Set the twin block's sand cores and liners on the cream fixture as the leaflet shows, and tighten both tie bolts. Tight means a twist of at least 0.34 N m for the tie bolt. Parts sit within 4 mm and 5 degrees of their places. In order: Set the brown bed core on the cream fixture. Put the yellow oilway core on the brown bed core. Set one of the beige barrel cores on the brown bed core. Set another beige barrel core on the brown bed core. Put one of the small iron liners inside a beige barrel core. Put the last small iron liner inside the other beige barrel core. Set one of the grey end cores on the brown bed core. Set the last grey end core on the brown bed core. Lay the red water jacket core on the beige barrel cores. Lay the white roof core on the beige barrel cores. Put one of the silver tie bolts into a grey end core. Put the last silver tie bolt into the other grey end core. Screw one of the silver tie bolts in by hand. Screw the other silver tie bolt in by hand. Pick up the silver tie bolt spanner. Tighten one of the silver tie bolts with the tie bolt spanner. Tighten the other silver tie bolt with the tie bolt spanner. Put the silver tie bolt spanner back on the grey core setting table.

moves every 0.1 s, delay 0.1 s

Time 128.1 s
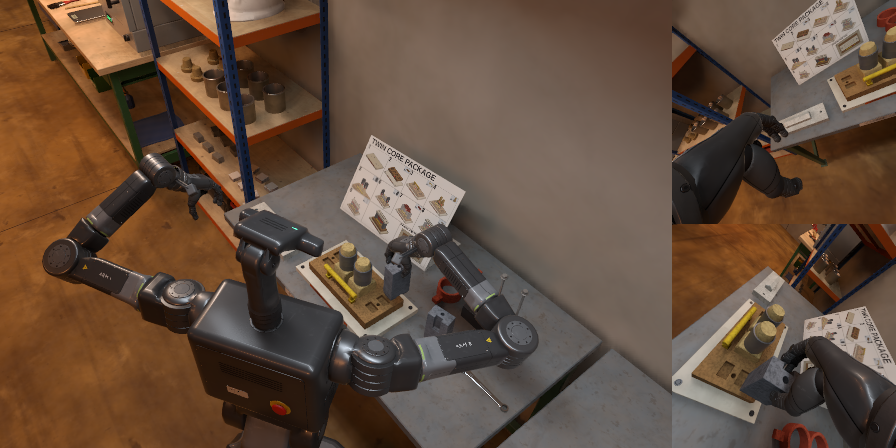C543 R540780504500600500445500583034t515522624i523571626m506571625r490542556l478541551e596746419 L405749535501600500439500421067t515494624i524413625m506413625r490460566l479461560e337733468

R471510490500496501500
R485509494
R495504497
hold
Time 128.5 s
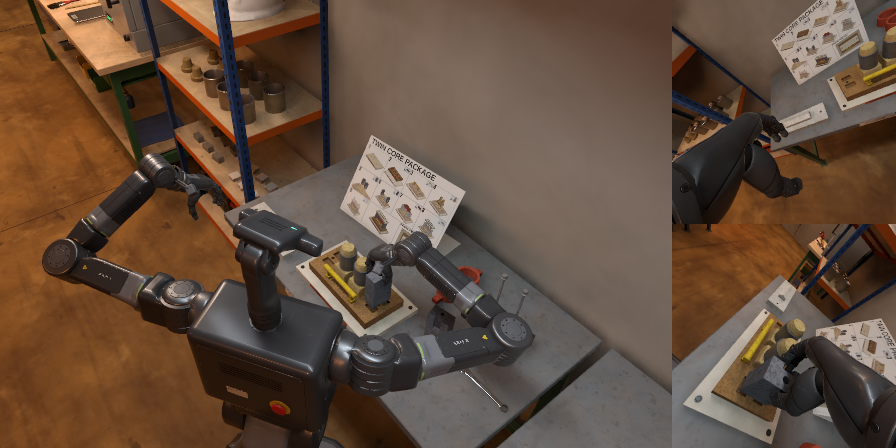C543 R529784500500600500441500581034t515522624i523571626m506571625r490543556l478542551e595749423 L405750535501600500439500421067t515494624i524413625m506413625r490460566l479461560e337733468

hold
hold
hold
hold
R501498500
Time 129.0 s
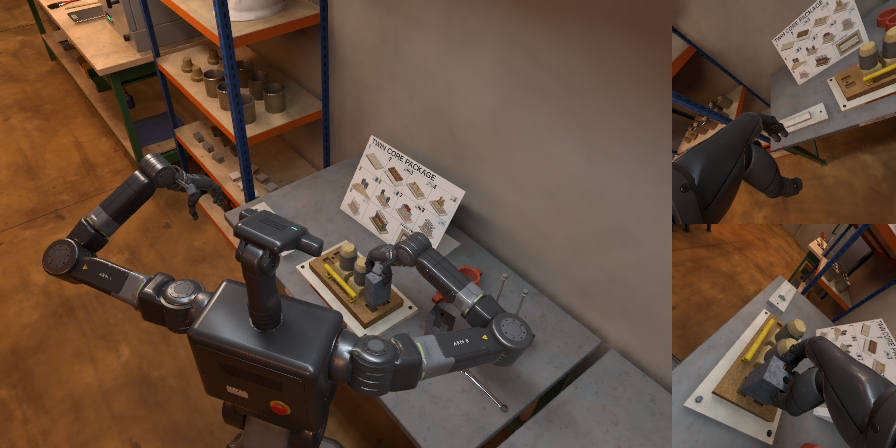C543 R529784500500600500441500581034t515522624i523571626m506571625r490543556l478542551e594749423 L405749535501600500439500421067t515494624i524413625m506413625r490460566l479461560e337733468

hold
R501498499
hold
hold
